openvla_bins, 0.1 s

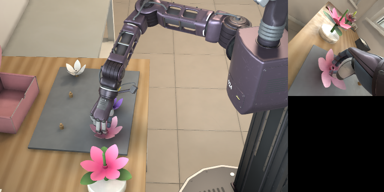R -129 111 1288, 0 74 68, -42 62 -67, 19, tips 13 23 104, 20 55 106, 5 55 105, -8 34 55, -18 33 50. Base. Camera 1003, 0 -73 -68

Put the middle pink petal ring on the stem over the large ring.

128 129 128 128 128 128 63 128 128 128 128 128 128 128 128 128 128 128 128 128 128 128 128 128 128
